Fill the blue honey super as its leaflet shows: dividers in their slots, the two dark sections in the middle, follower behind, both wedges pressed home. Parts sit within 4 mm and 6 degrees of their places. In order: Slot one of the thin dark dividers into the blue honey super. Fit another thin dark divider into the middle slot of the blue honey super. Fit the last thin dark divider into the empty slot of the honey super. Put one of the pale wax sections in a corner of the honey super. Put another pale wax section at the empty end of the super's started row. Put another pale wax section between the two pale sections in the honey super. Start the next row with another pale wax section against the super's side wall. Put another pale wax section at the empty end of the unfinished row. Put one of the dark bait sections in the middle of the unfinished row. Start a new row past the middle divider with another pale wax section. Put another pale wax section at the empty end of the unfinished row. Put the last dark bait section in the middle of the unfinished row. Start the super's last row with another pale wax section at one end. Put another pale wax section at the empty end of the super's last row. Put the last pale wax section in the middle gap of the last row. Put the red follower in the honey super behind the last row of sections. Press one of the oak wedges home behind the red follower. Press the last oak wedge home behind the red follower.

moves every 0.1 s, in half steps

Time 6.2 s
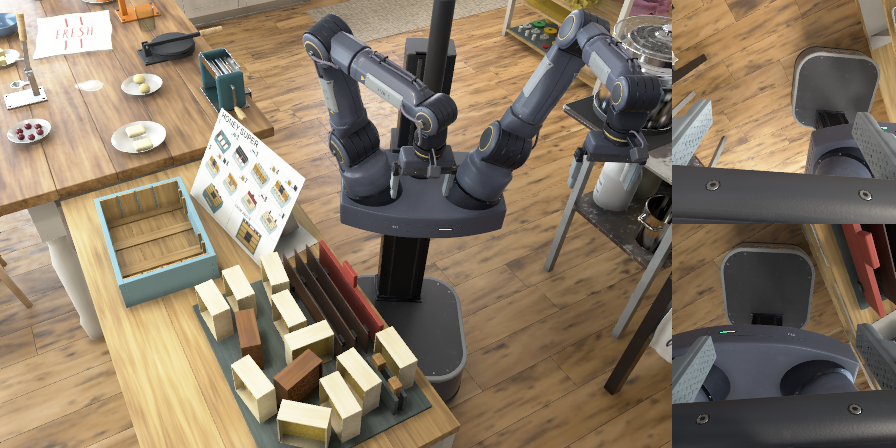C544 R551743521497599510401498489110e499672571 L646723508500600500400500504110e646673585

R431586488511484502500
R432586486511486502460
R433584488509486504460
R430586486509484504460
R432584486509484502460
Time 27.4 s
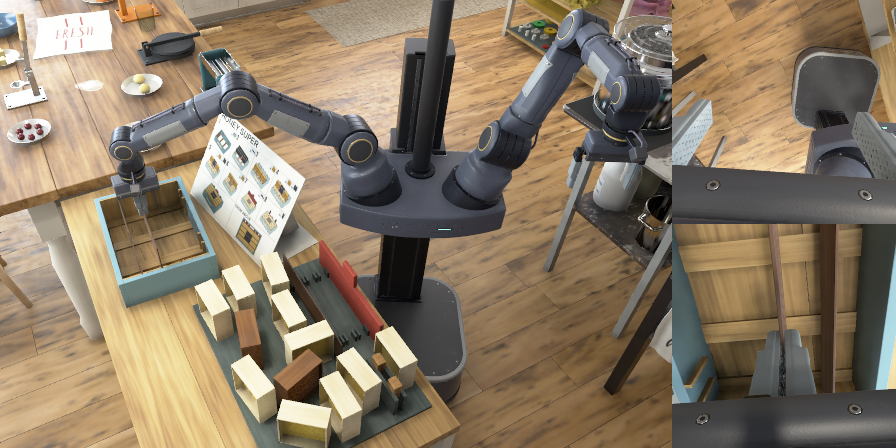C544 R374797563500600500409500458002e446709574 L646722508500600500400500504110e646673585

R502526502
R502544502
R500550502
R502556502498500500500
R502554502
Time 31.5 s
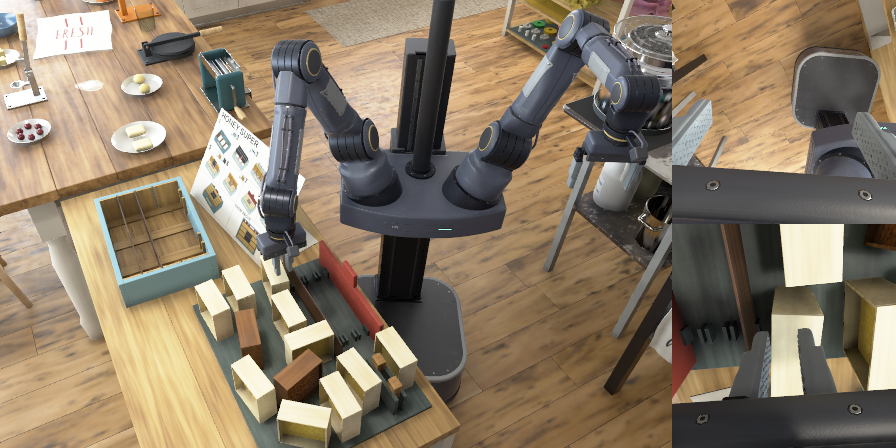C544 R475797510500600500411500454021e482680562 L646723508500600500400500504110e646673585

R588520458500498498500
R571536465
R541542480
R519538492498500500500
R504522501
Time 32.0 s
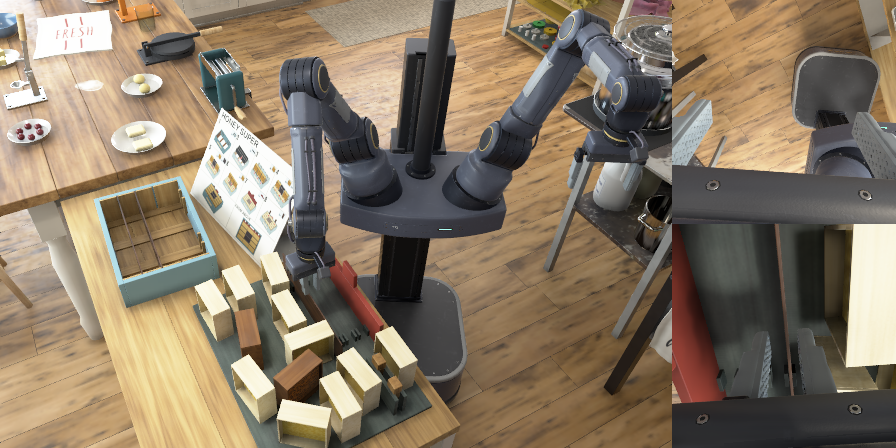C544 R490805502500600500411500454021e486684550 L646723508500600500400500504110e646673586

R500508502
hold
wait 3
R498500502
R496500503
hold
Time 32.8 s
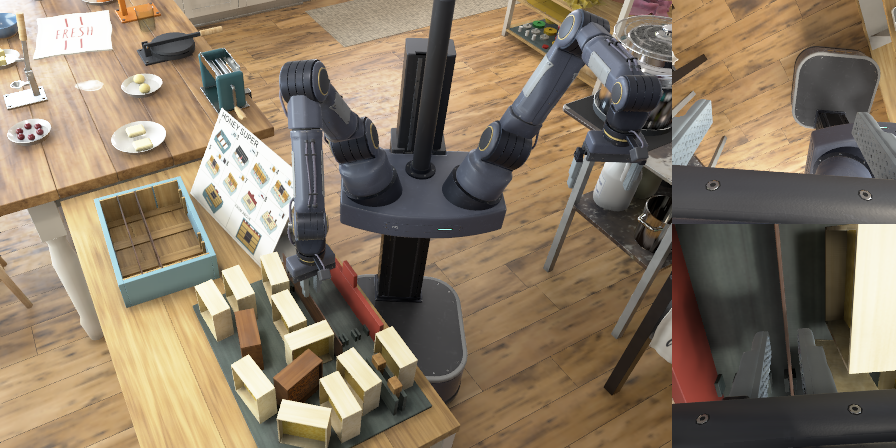C544 R490806502500600500411500454021e486685549 L646723508500600500400500504110e646673586

hold
hold
R500508502
R500520502
R498530502
R498532502
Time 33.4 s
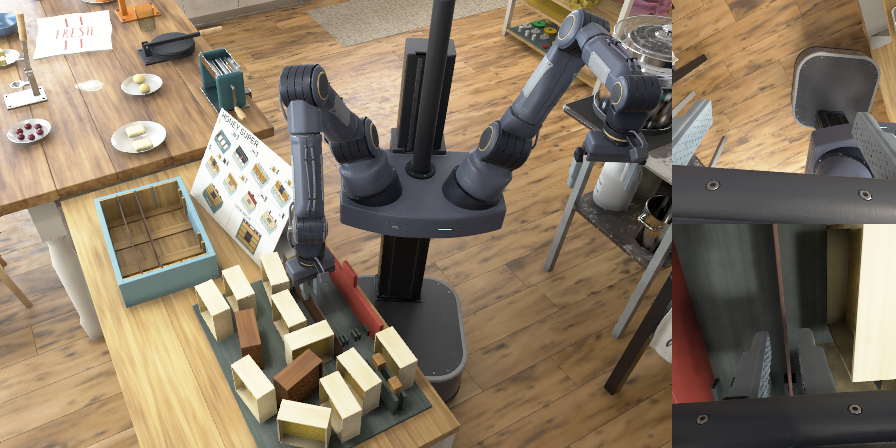C544 R489810502500600500411500454021e486686546 L646723508500600500400500504110e646673586

R500530502
R500522502
R500512502
hold
R500500502
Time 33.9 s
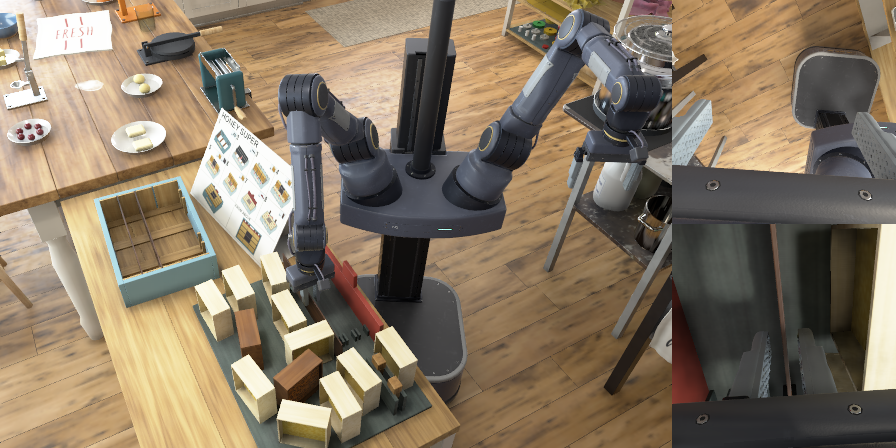C544 R489815502500600500411500454021e486689543 L646723508500600500400500504110e646673586

R500500502500500500479
hold
hold
hold
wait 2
R498498502
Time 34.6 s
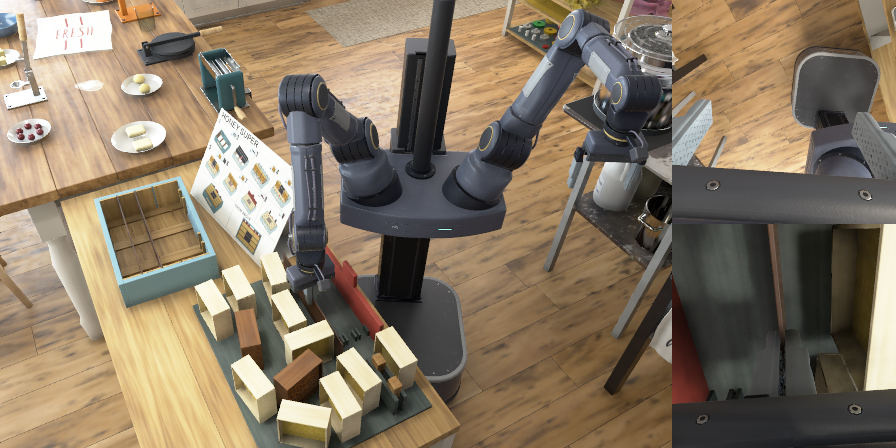C544 R490815502500600500411500454002e486689542 L646723508500600500400500504110e646673586

hold
hold
R498466502
R500432500
R500400500
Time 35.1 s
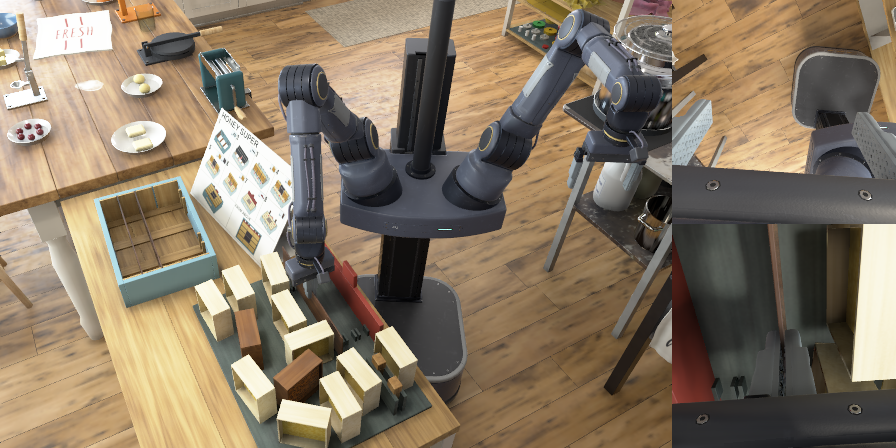C544 R489807502500600500411500454002e486686547 L646723508500600500400500504110e646673586

R500390502
R500384502
R497384505
R478396514
R456418528
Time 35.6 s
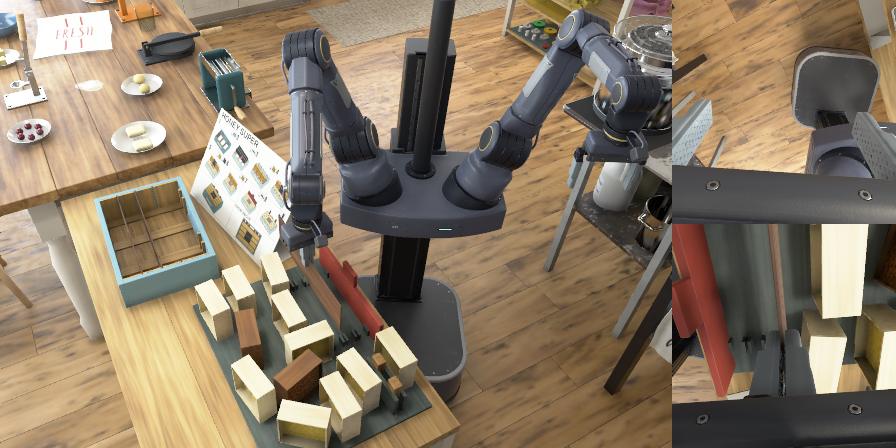C544 R487779504500600499411500454002e487676567 L646723508500600500400500504110e646673586

R431456545502502500500
R411488557
R402510563
R402512563
R402512565500502502500
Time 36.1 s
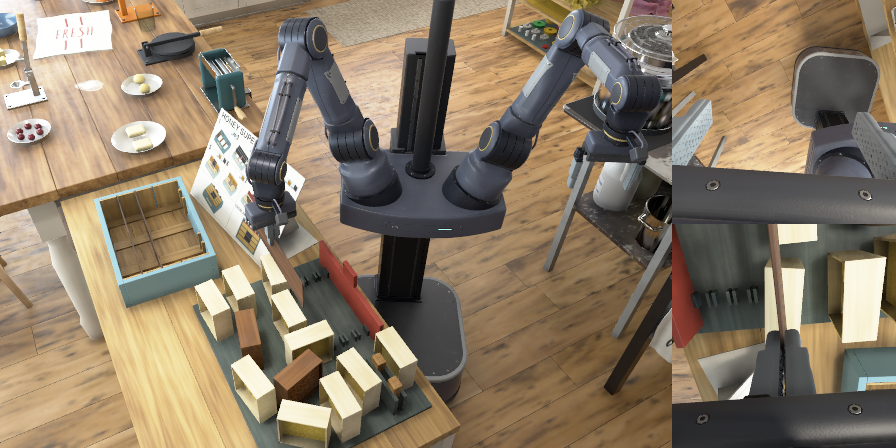C544 R464777518500600500411500454002e485675579 L646723508500600500400500504110e646673585

R404512564
R404512562
R402512563
R406512562500502502500
R404512562
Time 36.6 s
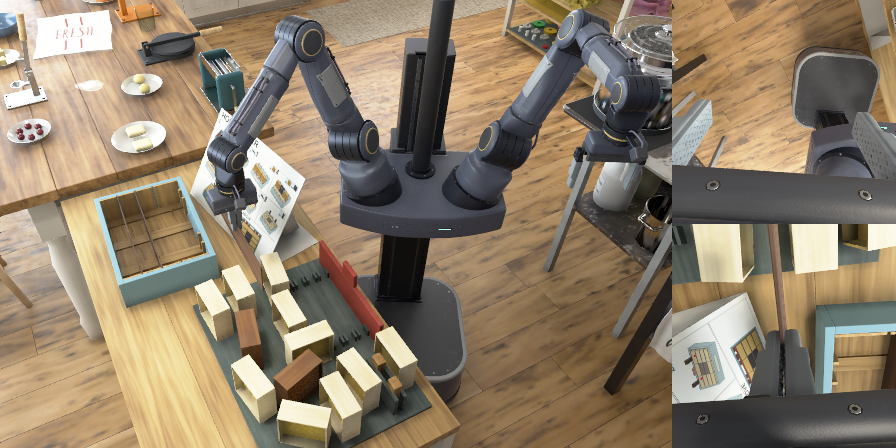C544 R440781534500600500410500456002e483675581 L646723508500600500400500504110e646673585

R402512563
R402514563500502500500
R404514564
R404512564500502502500
R404512564
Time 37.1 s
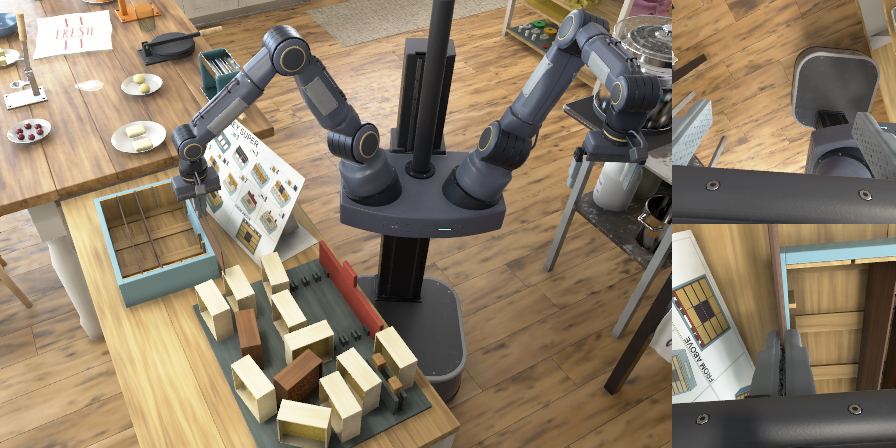C544 R415784550500600501410500457002e475680575 L646723508500600500400500504110e646673585

R404512562500502502500
R404512562
R405512560
R413512557
R424512551500502502500
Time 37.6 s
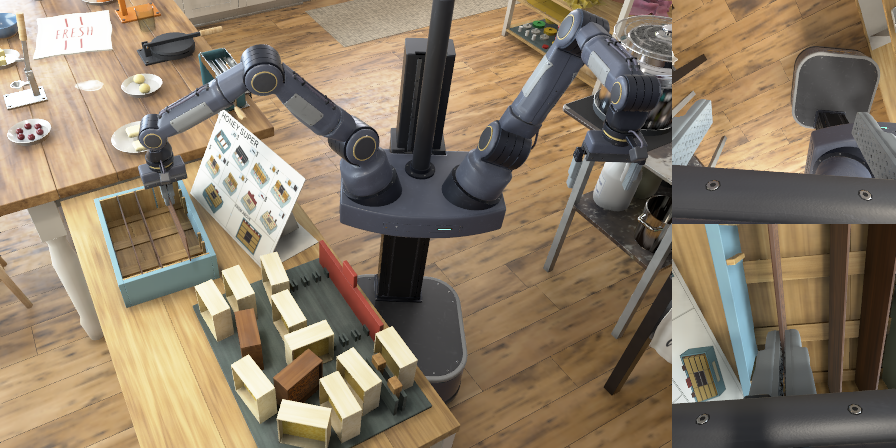C544 R393788564500600501409500458002e461691572 L646722508500600500400500504110e646673585

R448518536
R473522519
R493514507
R499504504
R502498502
hold
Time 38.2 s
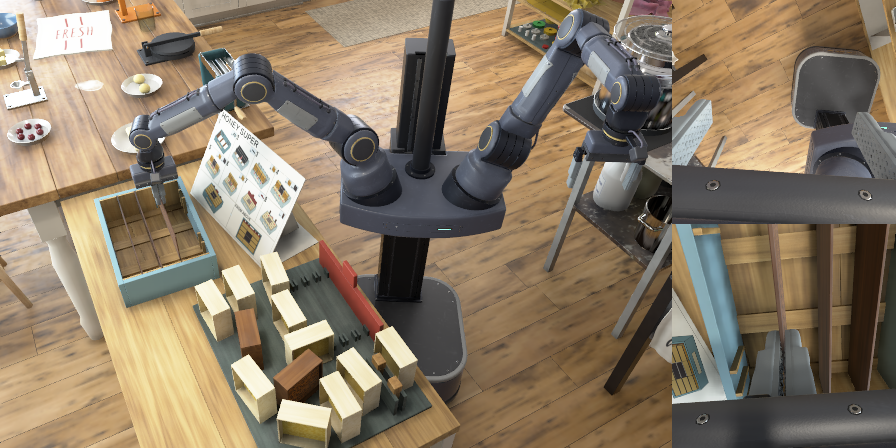C544 R386792569499600501409499458002e456697572 L646722508500600500400500504110e646673585

hold
R500502502
R500508502
R500510502502500498500
R502508502
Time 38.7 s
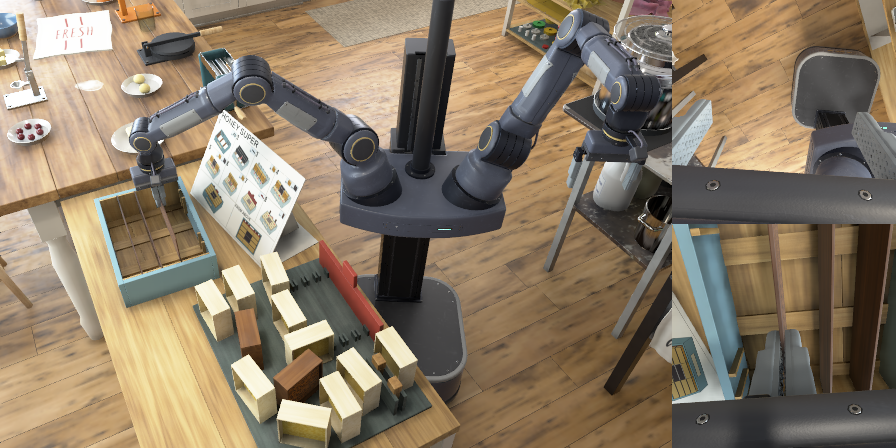C544 R385793569500600502409500458002e455698572 L646722508500600500400500504110e646673585

R504508499500500500500
R504512499
R504514499
R502498502500500500500
hold
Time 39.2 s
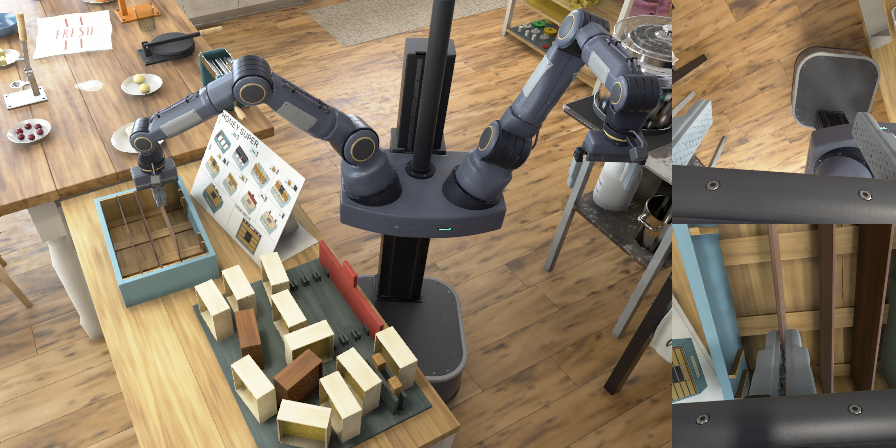C544 R386794569499600500409499459002e455698572 L646723508500600500400500504110e646673585

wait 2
R502498500
hold
R502494500
R502488500
R502482502
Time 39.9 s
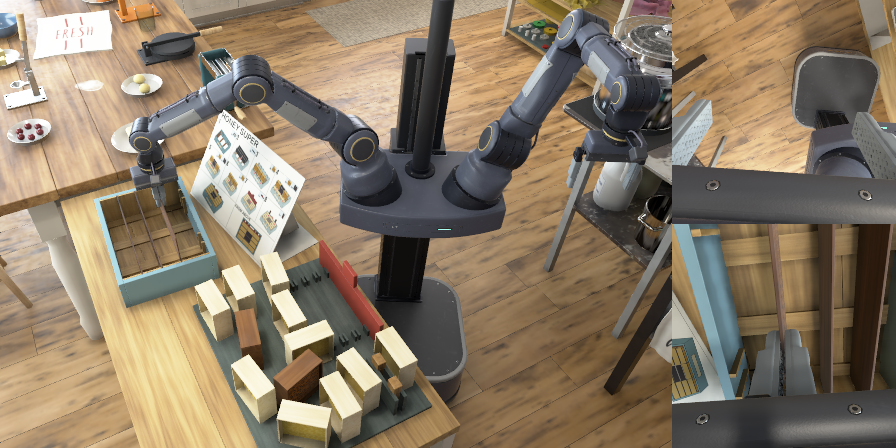C544 R386793569500600501409500459002e455697572 L646722508500600500400500504110e646673585

hold
hold
R500498502
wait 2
R502504502
R504508499502500500500
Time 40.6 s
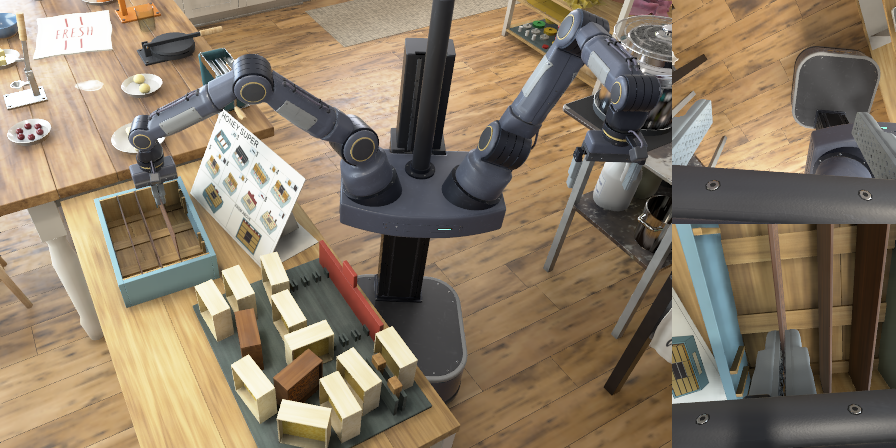C544 R386792569499600501409500459002e455697572 L646722508500600500400500504110e646673585

R504510499
R504508497
R502508502
R502510502
R501510504498500500500
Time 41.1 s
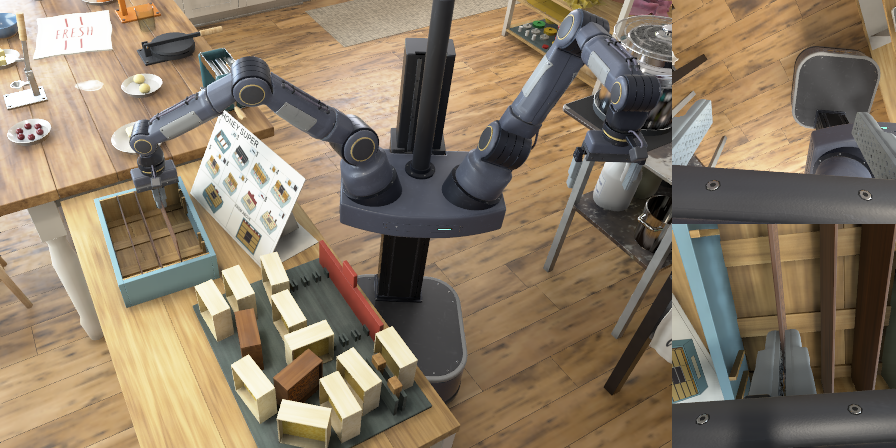C544 R386795569500600502409500458002e454698572 L646722508500600500400500504110e646673585

R500510502
R500508502
hold
hold
hold
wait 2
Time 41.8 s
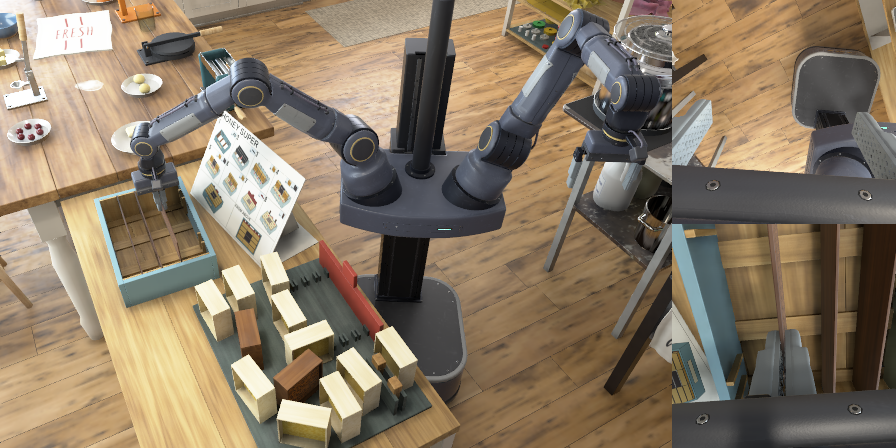C544 R386797569500600501409500458002e454699572 L646722508500600500400500504110e646673585

R503496504
hold
hold
hold
R502512502498500498500
R502528502
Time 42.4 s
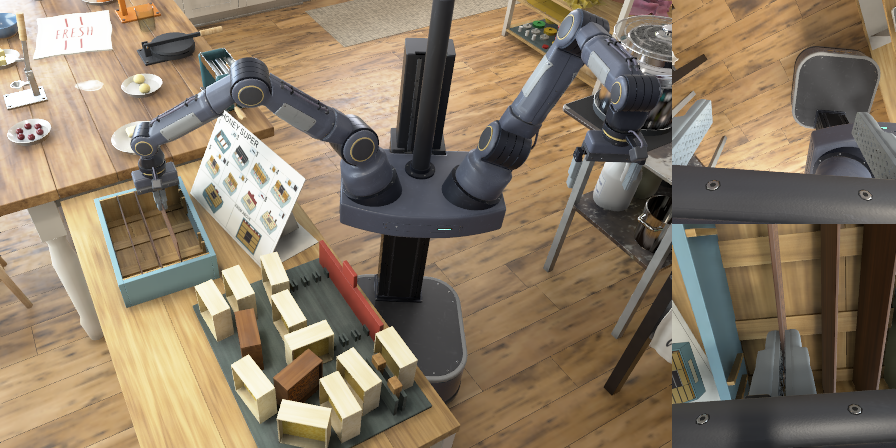C544 R386798569500600501409500458002e453699572 L646722508500600500400500504110e646673585

R500544502
R502552502
R502556502
R502554502
R502544502
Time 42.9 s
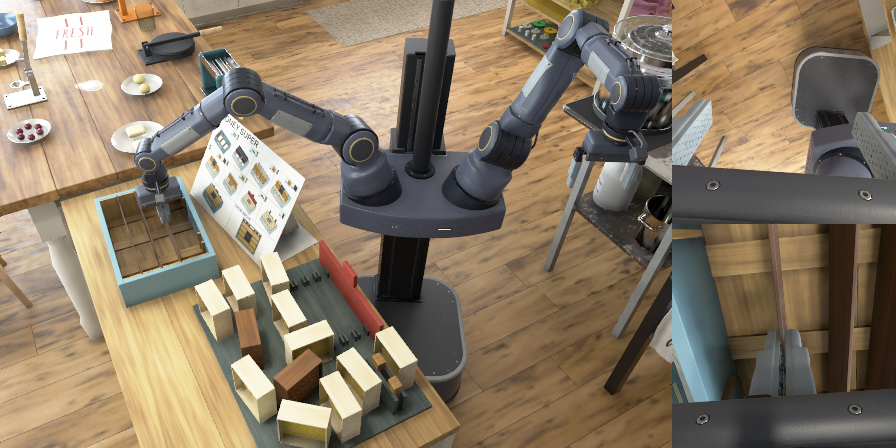C544 R386811569500600500409500458002e449706571 L646722508500600500400500504110e646673585

R502532502500500500519
R502516502
hold
hold
hold
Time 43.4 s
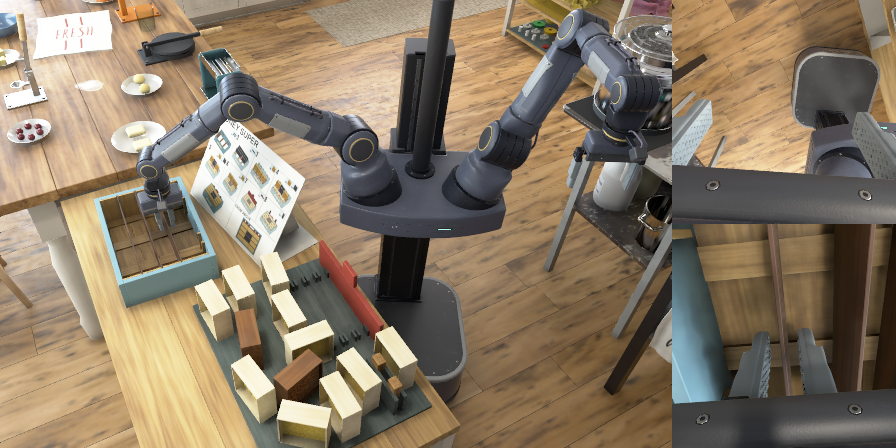C544 R386816569500600500409500458021e447708570 L646722508500600500400500504110e646673585

R500498502
hold
hold
hold
R502464502
R502428502
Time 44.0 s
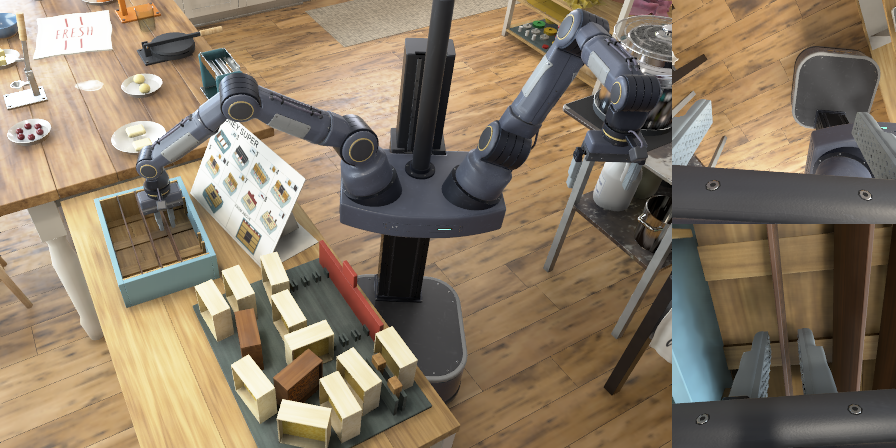C544 R386814569501600500409501458021e448707571 L646722508500600500400500504110e646673585

R500396502
R506392497
R523406471496504501500
R544436441494508499540
R560470416492510499540
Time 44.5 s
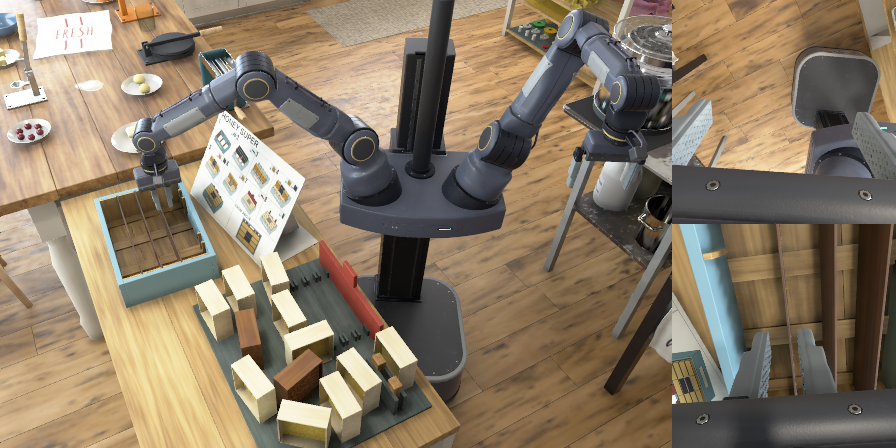C544 R390791563500600498408499461021e458694572 L646722508500600500400500504110e646673585

R568492406490510500540
R571502402488510500540
R569502402488512500540
R571502400488512500540
R571504402487512498540
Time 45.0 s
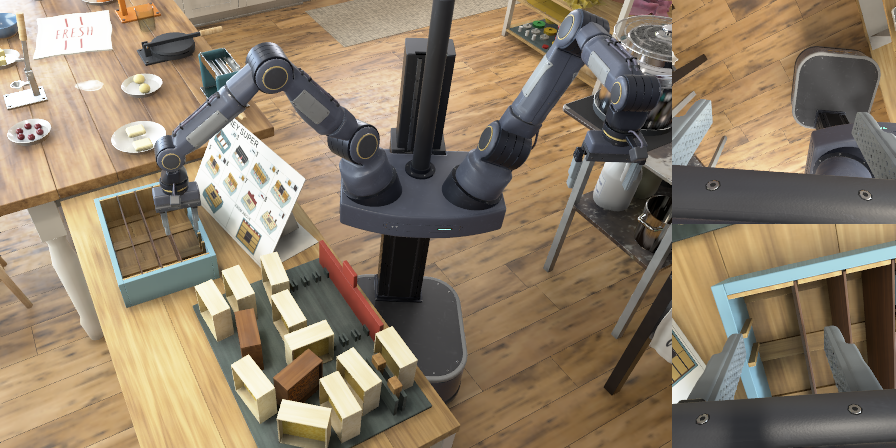C544 R405791541499599490405496469061e467687569 L646723508500600500400500504110e646673585

R571504402489510498540
R570502404490510500539
R571502400488512500500e525492471
R569502402488512500500
R571504400488512500500
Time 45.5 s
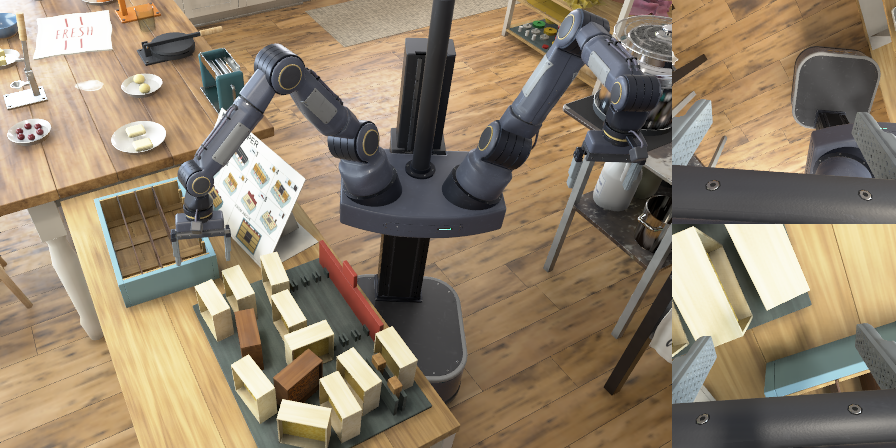C544 R424792512497598479402493481110e473685563 L646723508500600500400500504110e646673585

R570502404488510500500
R570502404488510500500
R569502402490510500500
R569502402490512500500
R569502402488512500500
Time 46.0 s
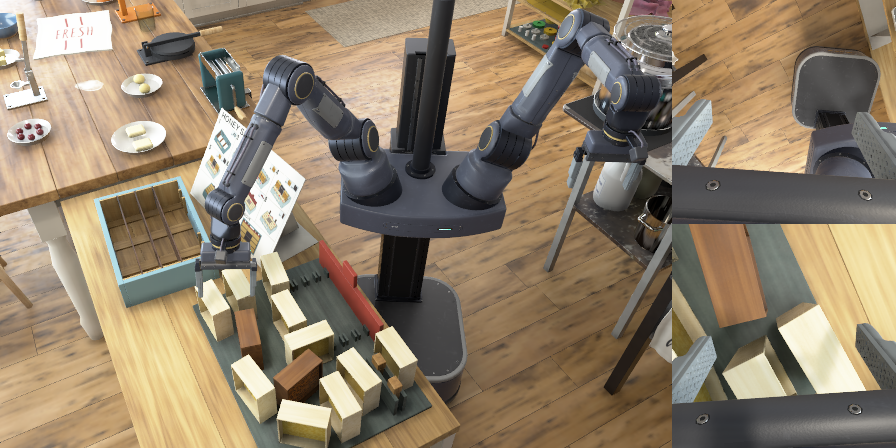C544 R442793486495595471401492491110e479686553 L646723508500600500400500504110e646673586

R568502402488512500500
R569502400488510500500
R569502402488510500500
R571502402488510500500
R568502404488512500500
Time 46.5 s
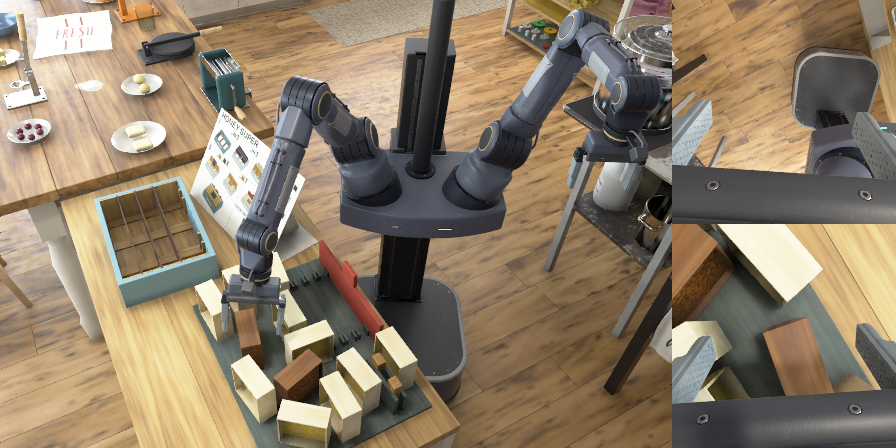C544 R457794463492593463400491501110e489691539 L646723508500600500400500504110e646673586

R569502402488512500500
R568500404488512500500
R569500402488510500500
R566502405488510500500
R568502402488510500500
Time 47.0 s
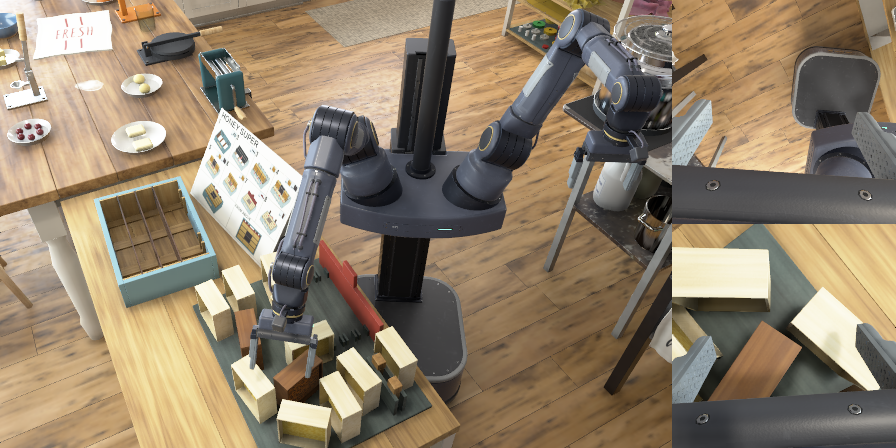C544 R476795435487588454401492513110e504700524 L646723508500600500400500504110e646673586

R563502409488510500500e566558451
R555502421490510500500
R539512446
R521520470496504501500
R506516491
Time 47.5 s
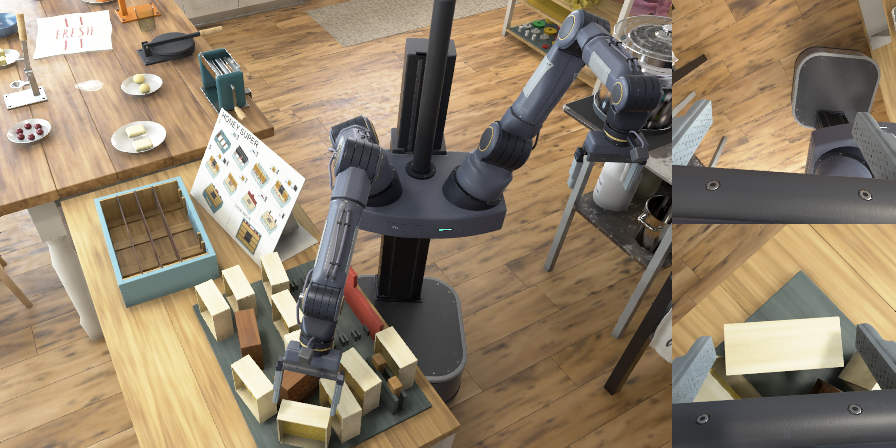C544 R488798417483585450402493520110e516713515 L646723508500600500400500504110e646673586

hold
R498498502
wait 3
R498498502
R496498503
hold
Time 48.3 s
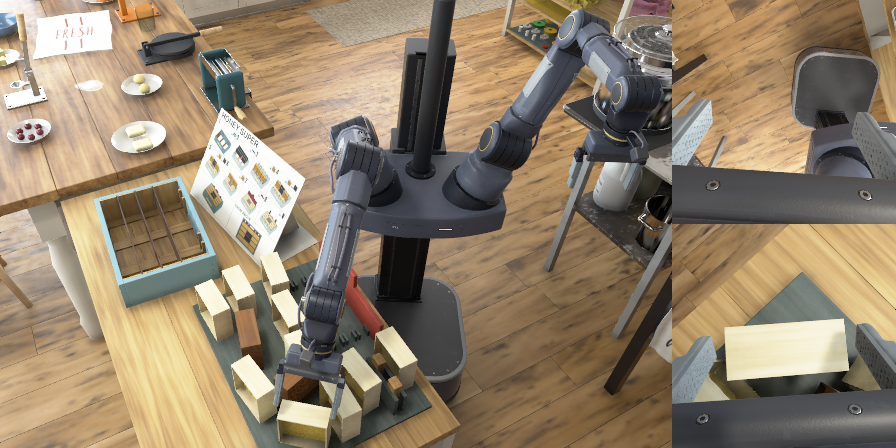C544 R488799417483585449402493521110e516713514 L646723508500600500400500504110e646673586

hold
hold
R500508502
R501518504
R499522504
R499518504
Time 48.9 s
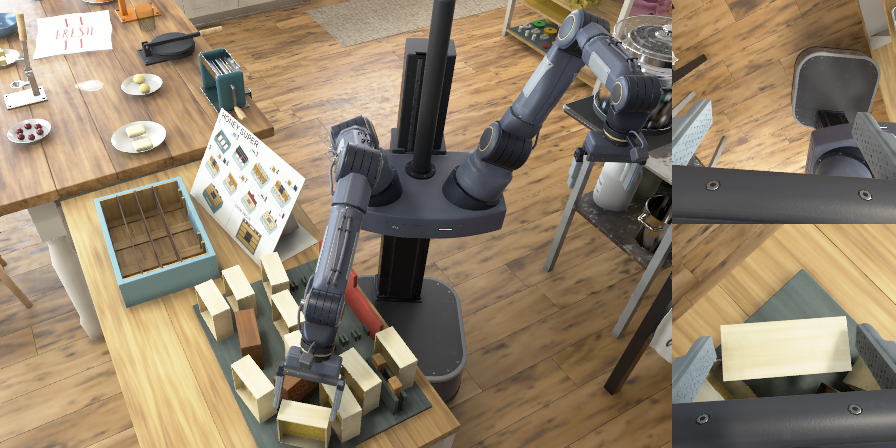C544 R488802417483585449402493521110e516715513 L646723508500600500400500504110e646673586

R496512503
R494506503500500498500
R492506503499500492500
R496512503497500486500
R496516503498500488500
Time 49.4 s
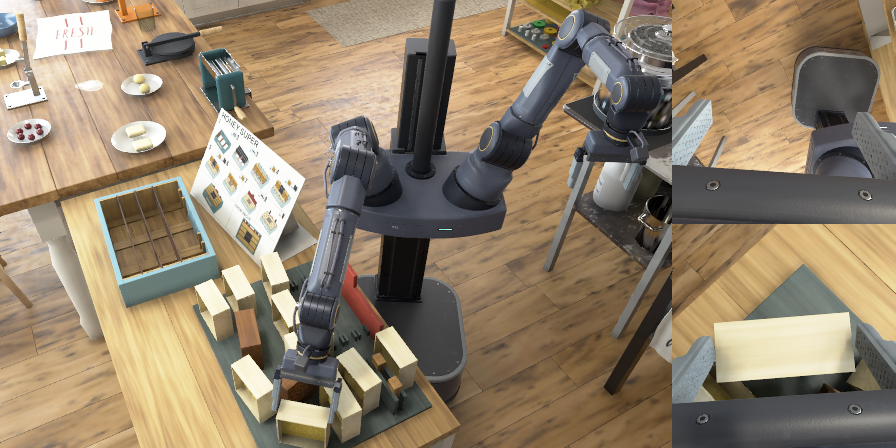C544 R487805417487585449402498521110e512716513 L646723508500600500400500504110e646673586

R500512502
R500506502
hold
hold
R500498502498500500488
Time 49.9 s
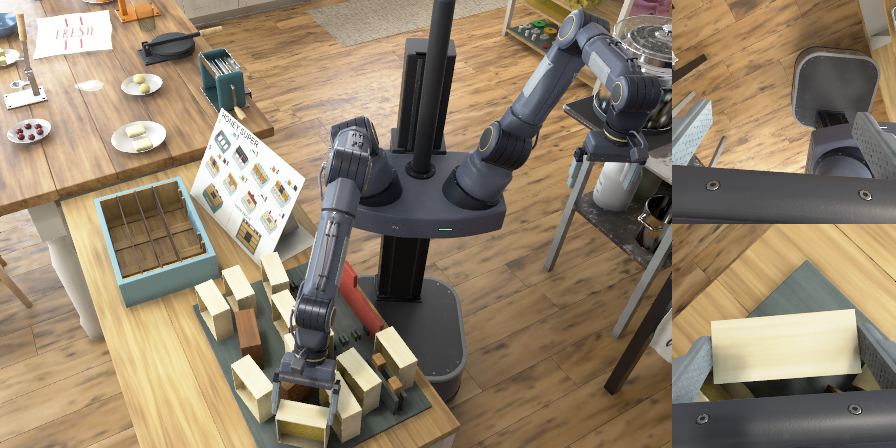C544 R487807417489585448402500521110e510717513 L646723508500600500400500504110e646673586

hold
hold
hold
hold
hold
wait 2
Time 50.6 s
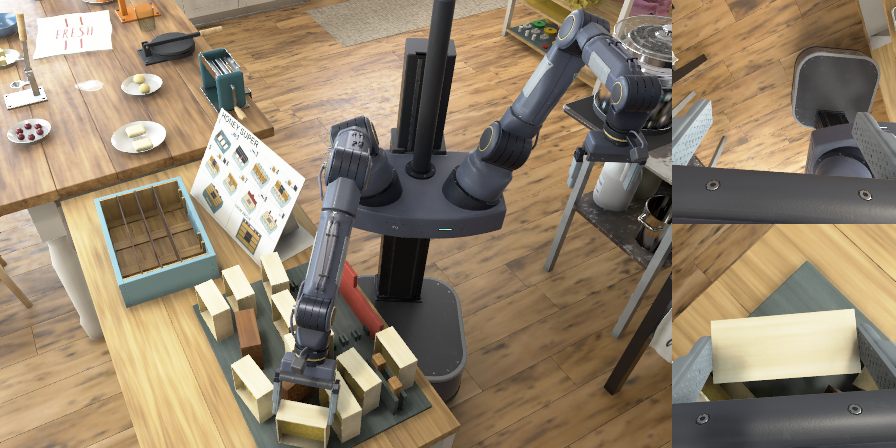C544 R487807417489585448402500521107e510716513 L646723508500600500400500504110e646673586

R500466502
R500432502
R500398502
R497392505
R495382505
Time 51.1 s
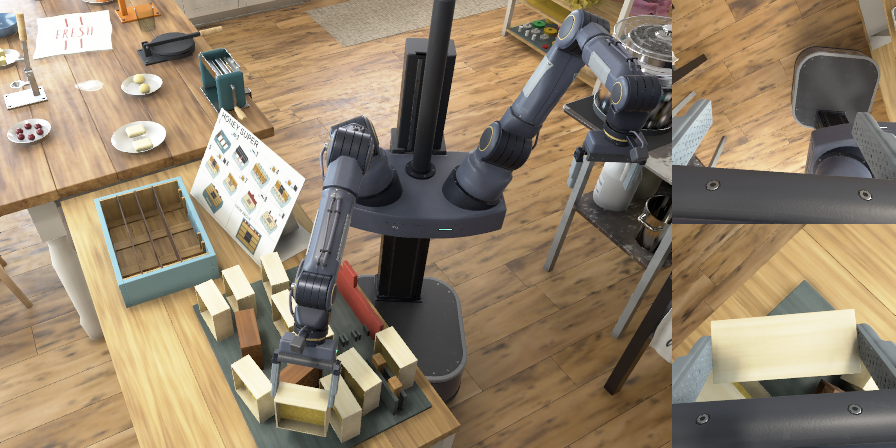C544 R487787417489584448402500521107e511708518 L646723508500600500400500504110e646673586

R486394515502502500500
R463424541502506500500
R437460568502512500500
R422488585500514498500
R420500588500514498500
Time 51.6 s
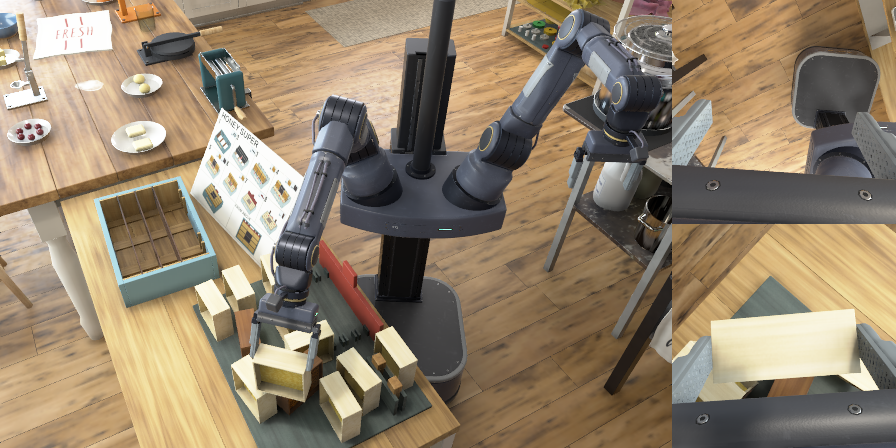C544 R474774431486585449404501528107e507694528 L646723508500600500400500504110e646673586

R419504588502514500500
R420502588502514500500
R420502586502514500500
R420502588502516500500
R420504588502516500500
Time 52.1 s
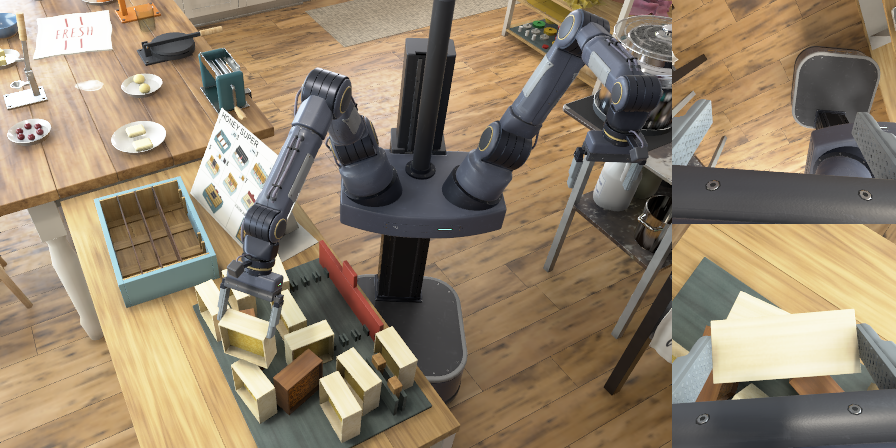C544 R454775453480586452409501540107e498686540 L646723508500600500400500504110e646673586

R421504590502514500500
R419504590502514498500
R422502587502514498500e472486538
R422502587502516500500
R420502588502516500500
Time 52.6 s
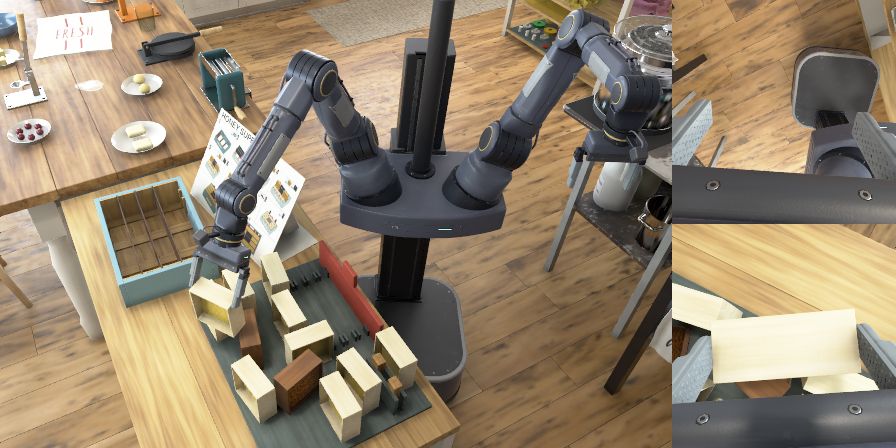C544 R434776476475586457415501552107e491682551 L646723508500600500400500504110e646673586

R419502590500514500500
R419502590500514500500
R423502589502514500500
R422502585502516500500
R422502585502516500500
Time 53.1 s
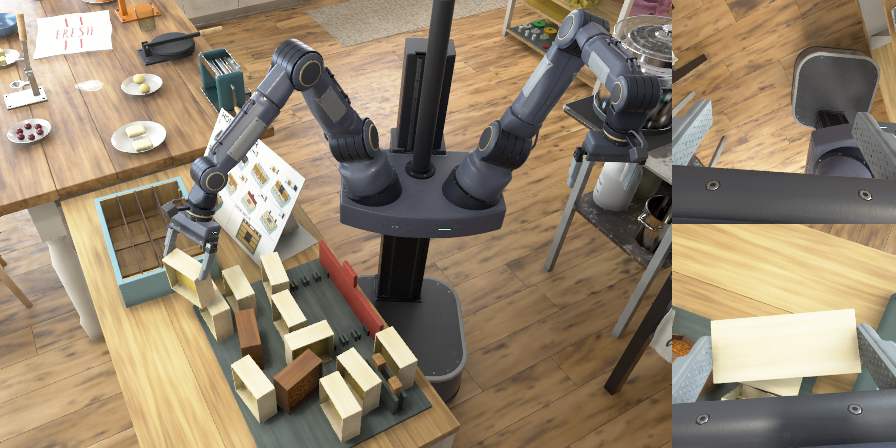C544 R416777496470587460421501561107e482681561 L646723508500600500400500504110e646673586

R421502590502516500500
R423502589502514500500
R421502590500514500500
R422502587500514500500
R422502587500514500500
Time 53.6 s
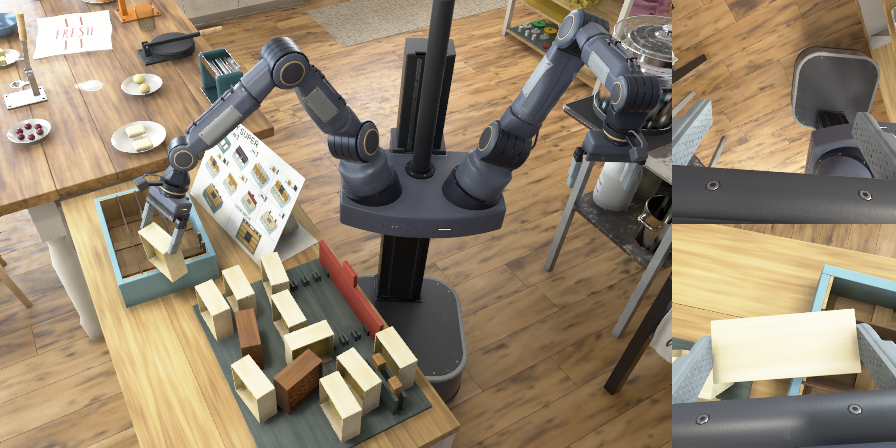C544 R394778520466587466430501572107e475683566 L646722508500600500400500504110e646673585

R422504587502514500500
R421502592502516500500
R423502589502516500500
R423502589500516500500
R423504589500514500500
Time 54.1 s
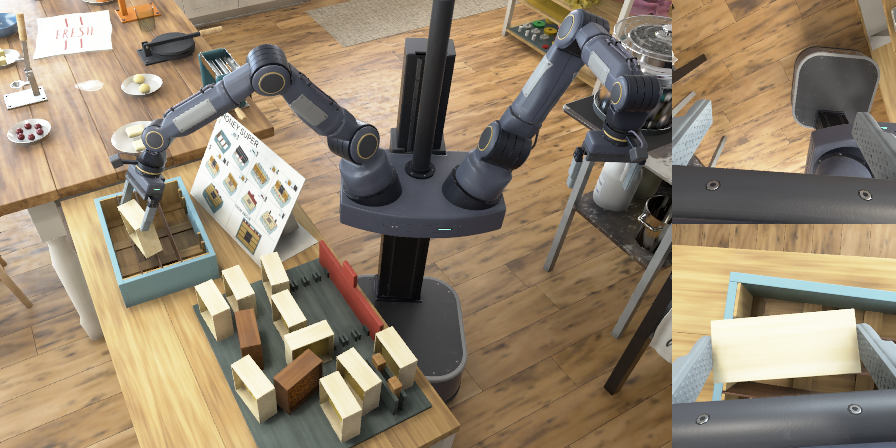C544 R374779543462588471441501580107e465689568 L646723508500600500400500504110e646673585

R421502590500514500500
R423502589502514500500
R424502587502516500500
R423502589502516500500
R424500587500514502500
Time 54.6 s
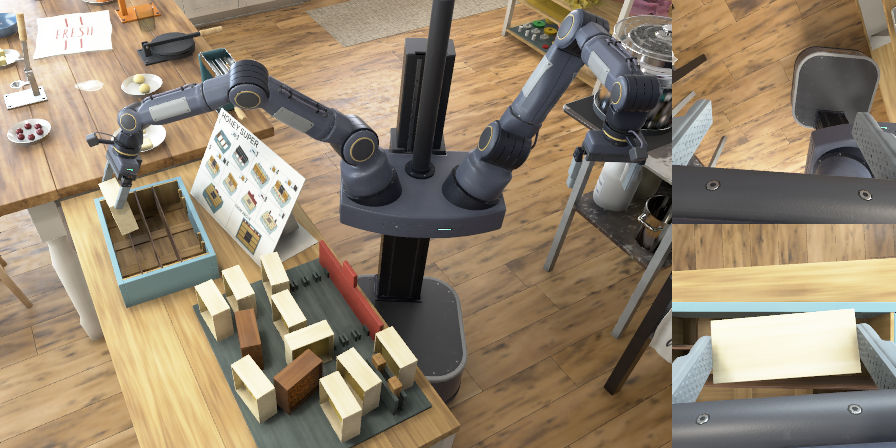C544 R354780565460589478451500587107e453700572 L646722508500600500400500504110e646673585

R428500584500514502500
R438502572500512500500
R458512550500508500500
R479520528500504502500
R492514512
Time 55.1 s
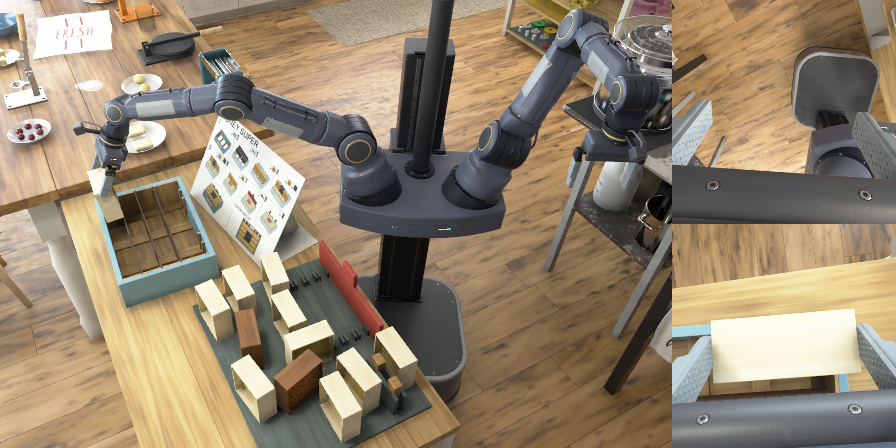C544 R343784579458589481458500591107e443713578 L646722508500600500400500504110e646673585

hold
hold
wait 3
R506496501
hold
hold
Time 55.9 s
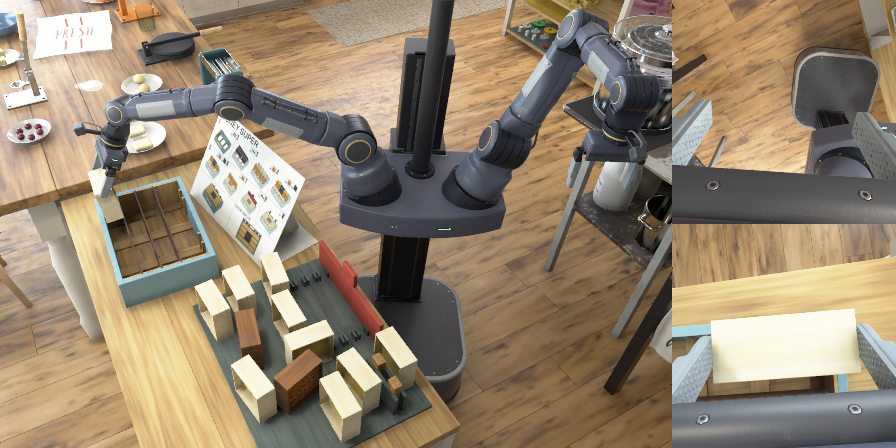C544 R343784579458589481458500591107e443713578 L646722508500600500400500504110e646673585

hold
hold
R502502500
R502506498
R500508498
R498508498
